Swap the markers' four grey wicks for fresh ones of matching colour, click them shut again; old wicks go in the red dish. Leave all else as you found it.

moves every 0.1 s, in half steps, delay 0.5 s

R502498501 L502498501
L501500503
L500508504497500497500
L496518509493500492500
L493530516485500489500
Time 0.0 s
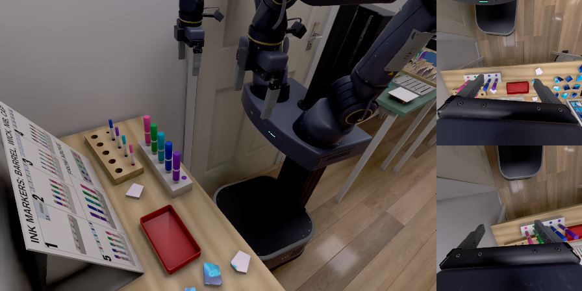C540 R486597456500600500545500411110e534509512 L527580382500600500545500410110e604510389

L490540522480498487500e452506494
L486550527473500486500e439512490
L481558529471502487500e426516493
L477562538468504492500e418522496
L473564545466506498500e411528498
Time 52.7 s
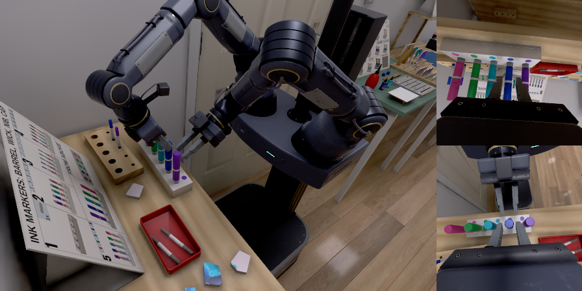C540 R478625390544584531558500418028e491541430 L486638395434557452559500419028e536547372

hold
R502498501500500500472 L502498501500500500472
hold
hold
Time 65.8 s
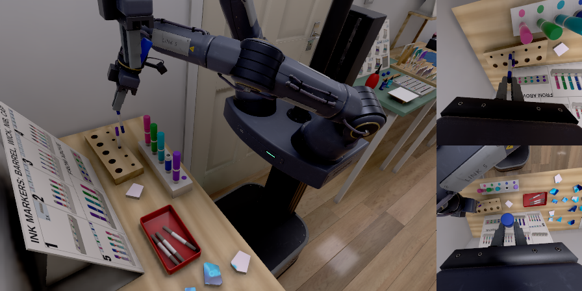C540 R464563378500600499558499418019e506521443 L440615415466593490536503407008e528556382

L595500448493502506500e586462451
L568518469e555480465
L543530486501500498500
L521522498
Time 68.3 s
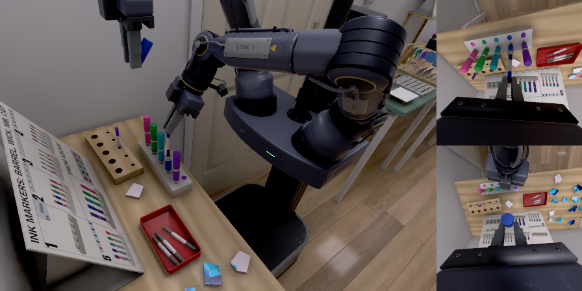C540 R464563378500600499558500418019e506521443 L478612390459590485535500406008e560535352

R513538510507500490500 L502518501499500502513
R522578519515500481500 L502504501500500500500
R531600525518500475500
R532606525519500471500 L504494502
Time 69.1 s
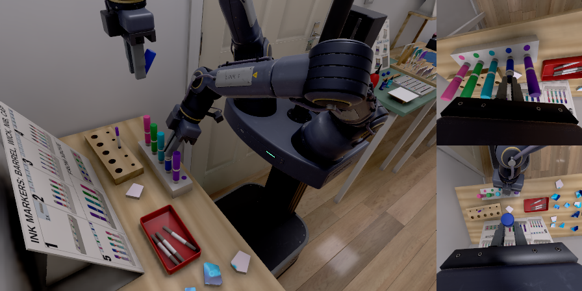C540 R466571380508600505558500418019e504522443 L478633391459590484535500406008e552544351

R524586520515500481500 L553518495479480541500
R517564512510500487500 L552530486482478540507
R509550509506500492500 L545530487485478533500
R505538504 L534522493490480526500
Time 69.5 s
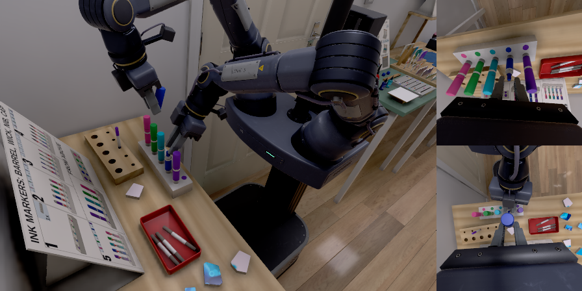C540 R473595386529594520558500418019e498528439 L481628391454587481537499407021e555539353

R502522501 L521512498
L509504500498496504500
hold
hold
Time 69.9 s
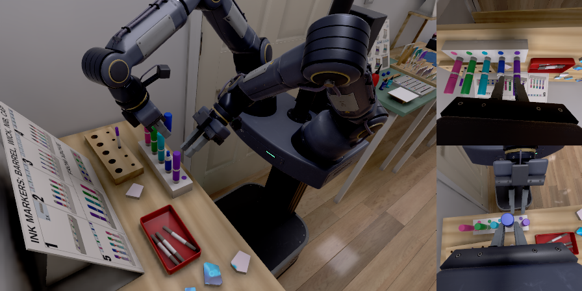C540 R478614390543585531558500418019e493536433 L492631390437567461551498414021e549539359

hold
hold
hold
R502518501
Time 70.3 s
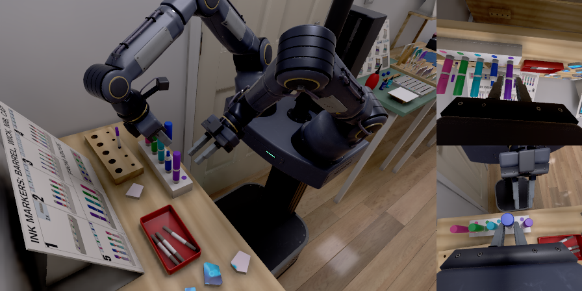C540 R478620390544584532558500418019e491539432 L497634389433557453558501419028e542544364

R503538499
R503550499
R504550502
R502540501
R502530501
R502522501
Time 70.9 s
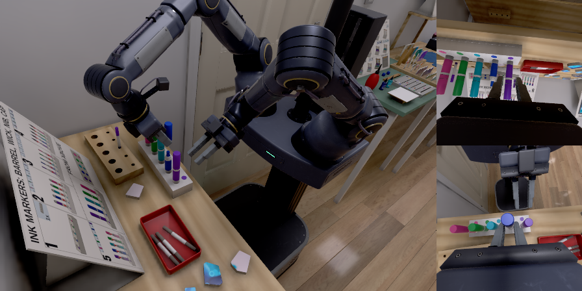C540 R478621390544584531558500418019e491539431 L497634389433557452558500419028e542544364

R502518501
R502510501
hold
hold
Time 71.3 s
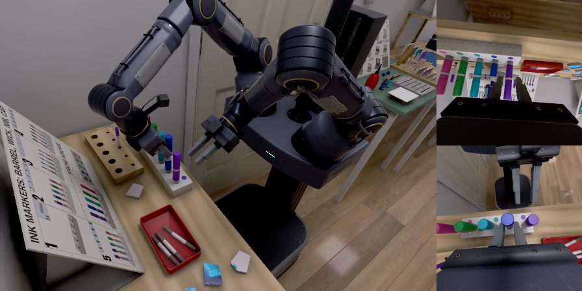C540 R478632390544584532558500418019e489544429 L497634389433557452558500419028e542544364

hold
R502502501
R502508501
R502510501
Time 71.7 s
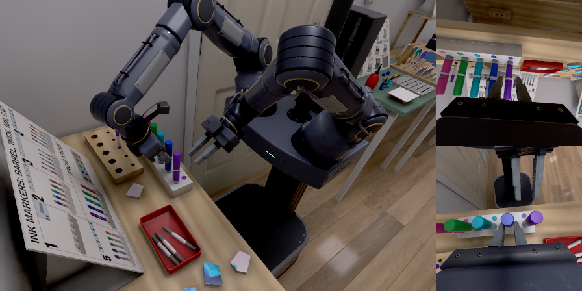C540 R478636390544584532558500418019e489546428 L497634389433557452558500419028e542544364

R502510501
hold
hold
R502504501
R504500502497500501515
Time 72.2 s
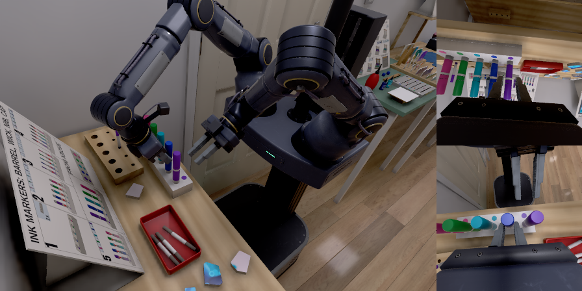C540 R479637390544584532558500418019e489546428 L497634389433557452558500419028e542544364

R504498502497500501509
hold
R502498501
hold
hold
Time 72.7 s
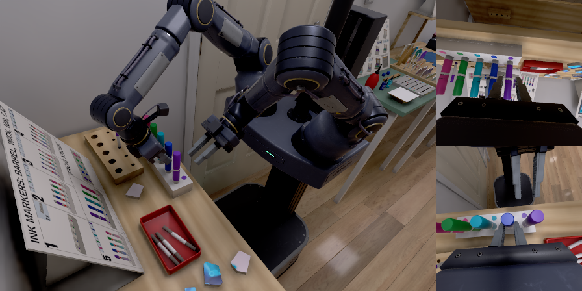C540 R478637390544584532558500418019e488547427 L497634389433557452558500419028e542544364

hold
hold
R502494501
R502468501
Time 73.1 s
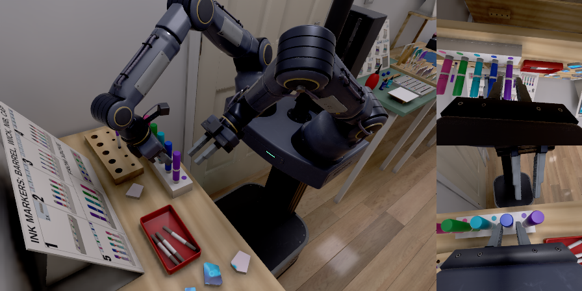C540 R479637390544584531558500418028e488546428 L497634389433557452558500419028e542544364

R502438501
R503416499
R507414494500502500500e520470509
R523440473501506498500
R536468453501512498500
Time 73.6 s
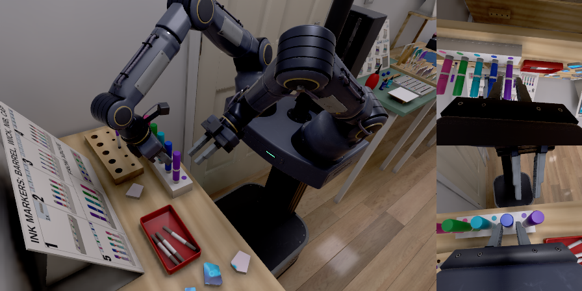C540 R478636390544584531558500418028e489546428 L497634389433557452558500419028e542544364

R534498458503512499500
R521516477500506500500
R510516491
R503504499500502500500
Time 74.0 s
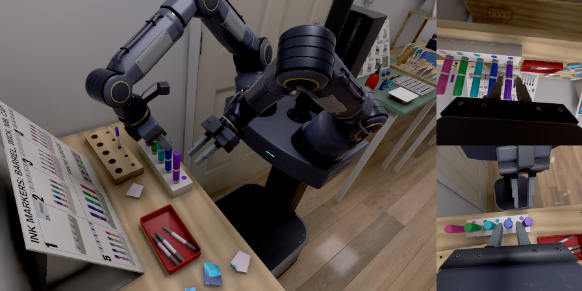C540 R479621389544584530557500418028e492539431 L497634389433557452558500419028e542544364

hold
hold
hold
hold
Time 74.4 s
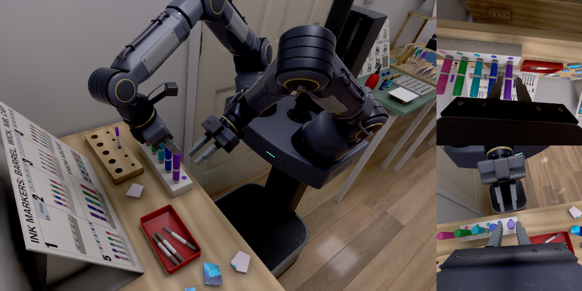C540 R485619381547584528552500414028e494540428 L497634389433557452558500419028e542544364

hold
R502526501 L483514488
R503554499500502500500 L466528474500502500500
R503566499 L459534469
R503558499 L463530475499502502500
R501548503 L468528479
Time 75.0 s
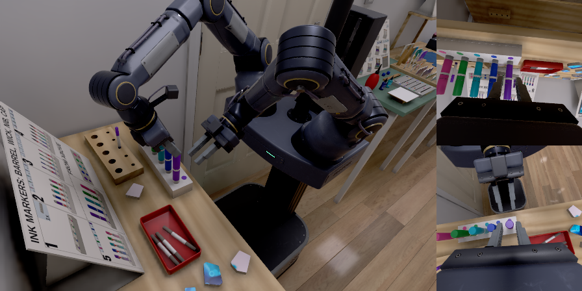C540 R485619381547584528551500414028e494540427 L497634389433557452558500419028e542544364

R501536503 L472524479
R502518501 L482514487
hold
hold
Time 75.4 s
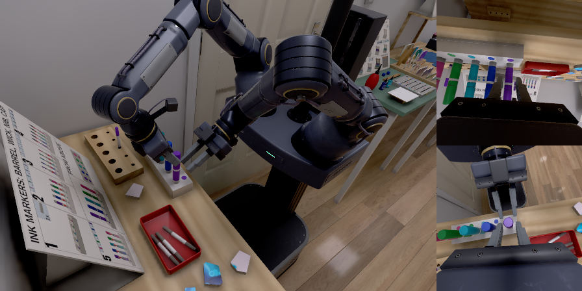C540 R485629380547584527550500413028e493544425 L490639384433558453558500418028e541548361

R502498501499500502472 L502498501500500500472
hold
hold
hold
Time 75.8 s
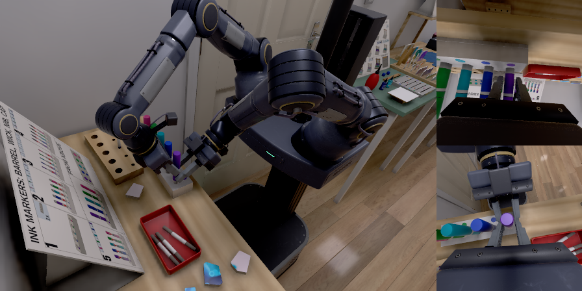C540 R485637381548584527550500413028e491548423 L484645380433557453557500418028e540552359

hold
hold
hold
hold
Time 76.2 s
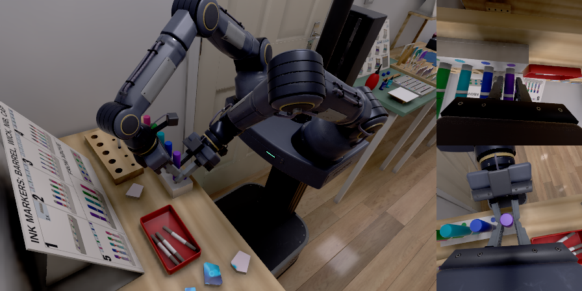C540 R485637381547584527550500413023e492548423 L484645380433557453557500418028e540553359

hold
R502488501
R502476501
R502468501
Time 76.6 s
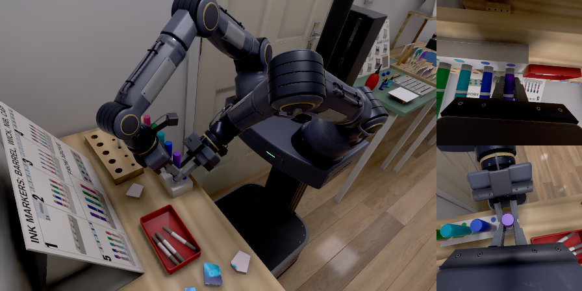C540 R485637381547584527550500413019e492548423 L484645380433557453557500418019e540553359

R502460501
R501444503 L502500501
R499422502 L502498501500500500515
R492404499495498506500 L502498501500500500509
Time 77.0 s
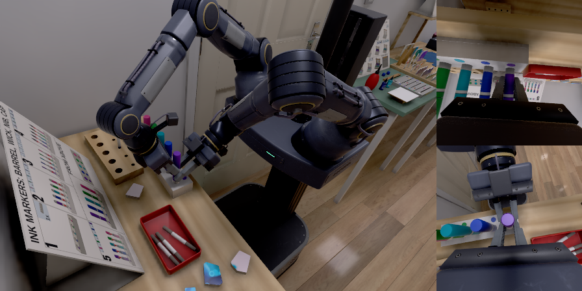C540 R485637381547584527550500413019e492547424 L484644380432557453558500418019e540552359

R482394496492496514500
R470388493486496522500
R462386492483496528500
R458378490482496531500
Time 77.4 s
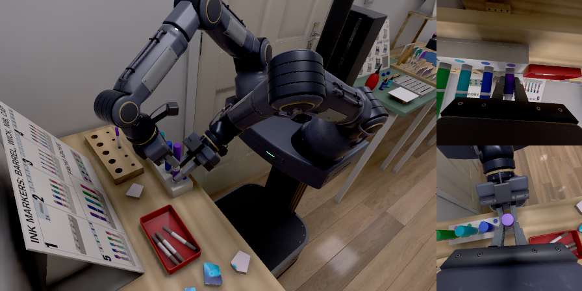C540 R485628381547584527550500413019e493543426 L484645380433557453557500418019e540552359

R460382491482494531500 L502494501
R458380490480494530500 L502472501
R460382491482494531500 L501448503
R468400492484496526500 L501440503
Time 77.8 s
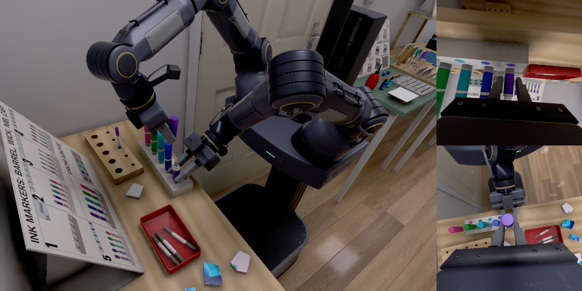C540 R481606379538590522552499414019e498533432 L484645380433557453557500418028e540552359

R475418493488496521500 L502444501
R486456498492498512500 L502466501
hold
hold
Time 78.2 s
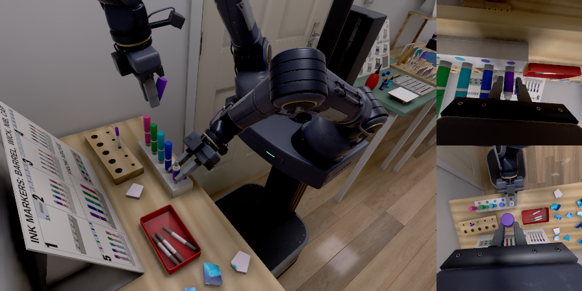C540 R472580377516598509555499417019e503524439 L484642380433557453557500418028e541550359

hold
hold
hold
R502498501 L502498501500500500472
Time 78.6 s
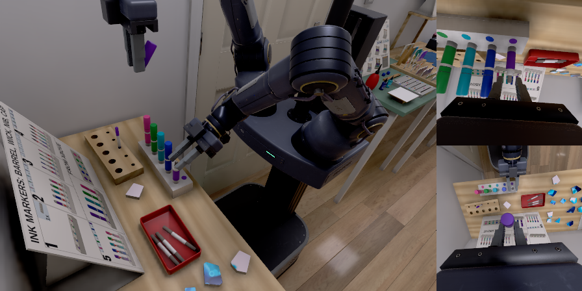C540 R466562375500600500558500418019e506522440 L484632380433557453557500418028e547542359

hold
hold
hold
hold
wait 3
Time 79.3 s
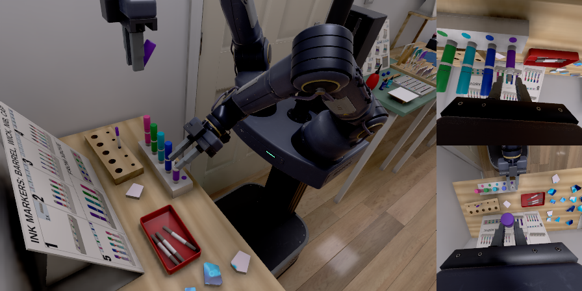C540 R466562375500600499558499418019e506522441 L484631380433557453557500418028e547542359

hold
hold
L502478501
L502440501
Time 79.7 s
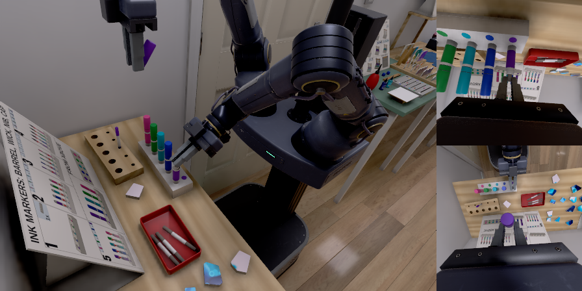C540 R466563375500600499558499418019e506522441 L484631380433557453557500418008e547542359

L502410501
L501398503
L502410501500504489500
L504440500500512471500
L504472495499520458500
L501494487496528450500
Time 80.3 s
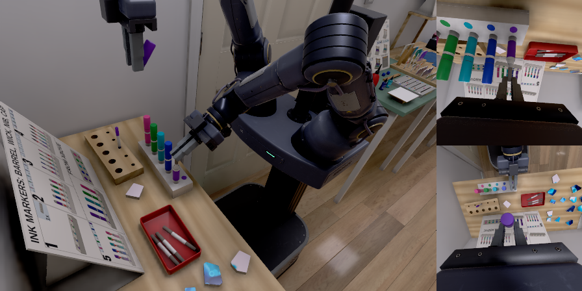C540 R465563375500600499558499418019e506522441 L484623380433557453557500418008e551537359

L499512473491532448500e501516474
L496526459486534448500
L495538447485536450500
L494548440483536449500
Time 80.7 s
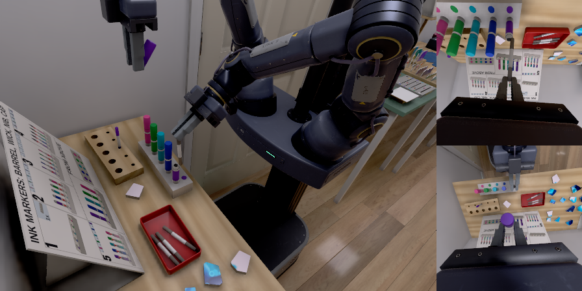C540 R466562375500600499558499418019e506522441 L485607380439566457552492415008e566525360

L494556436482536448500
L491560432482536448500
L491560432483534449500
L492562431482534448500e439568495
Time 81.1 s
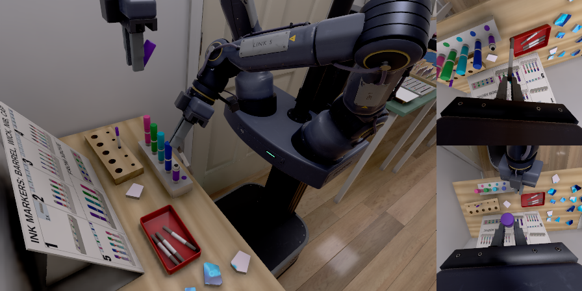C540 R466563375500600499558499418019e506522441 L484611373459584464523471407008e567527355

L493556438484532453500
L493544451487526461500
L496526470489518475500
hold
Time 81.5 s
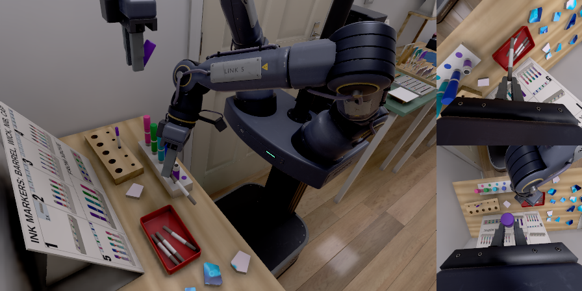C540 R466562375500600499558499418019e506522441 L482623358484591461484459410008e558537351

L501500498498502499500
hold
L502498501500500500500
hold
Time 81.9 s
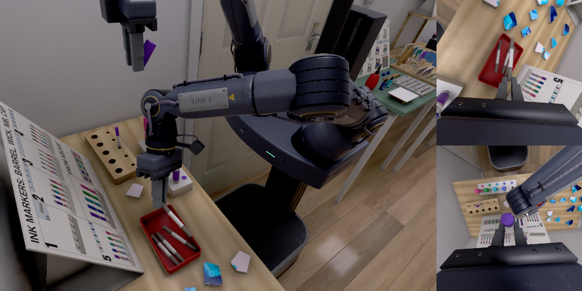C540 R465563375500600499558499418019e506522441 L480635346504588454453461421008e547550351

hold
L501522503
L501544503
L504550502
L504544502
L502542501
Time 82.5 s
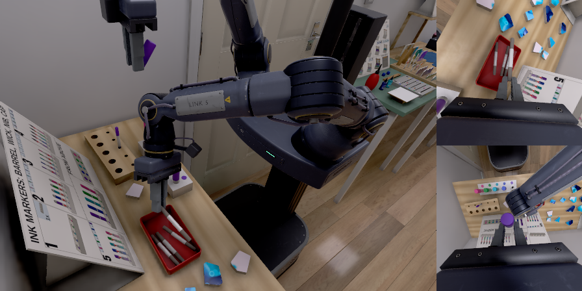C540 R466562375500600499558499418019e506522441 L480635345505588452450461423008e545552352

L500534500500500500514e492528494
L502520501
L502506501
hold
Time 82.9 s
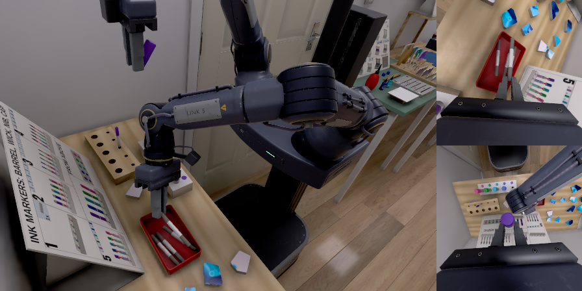C540 R465563375500600499558499418019e506522441 L480643345505588452450461423008e543555352

hold
hold
hold
hold
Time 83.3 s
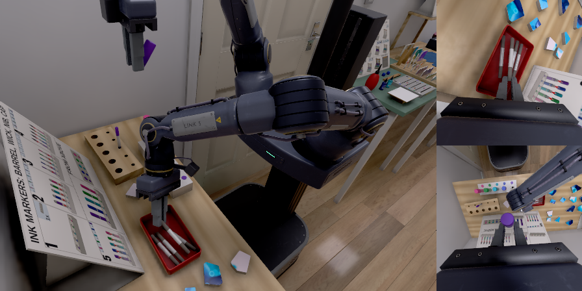C540 R465563375500600499558499418019e506522441 L480650345506588452450461423008e541560351

L502492505
L499464517500496504500
L488436536501492512500
L465424568503484528500
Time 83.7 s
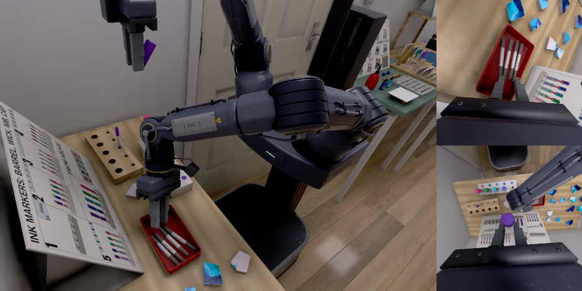C540 R466562375500600499558499418019e506522441 L480651345506588452450461423022e541560351

L444430596505476542500e493468536
L433442610510470546500e483482543
L427450614517470545500e476490548
L424456617521470540500e471500551
L423460619528468536500
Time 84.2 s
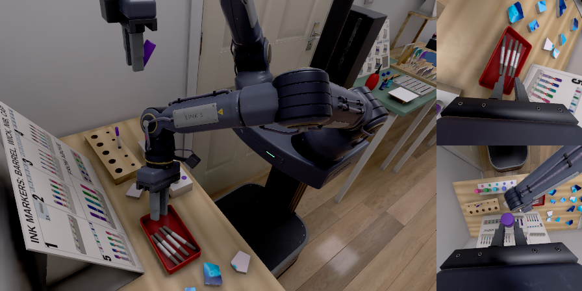C540 R466563375500600499558499418019e506522441 L479644349504588452454459421022e542556353

L424468617532468532500
L423472619536468527500
L428482617538468517500e459544563
L436496603537470510500
